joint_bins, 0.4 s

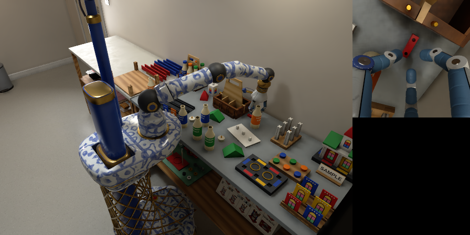R joints 21 70 9 42 -1 71 -15, 672 -160 60, 0 15 -99, 100 -3 -1, 32, tips 0 -24 147, 21 12 146, -21 12 146. Torso joints 593. Base. Camera -421 -855 947, 47 64 -60, 79 -62 -4

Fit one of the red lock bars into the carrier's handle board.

128 130 128 126 128 128 128 58 128 128 128 128 128 128 128 128 128 128 128 128 128
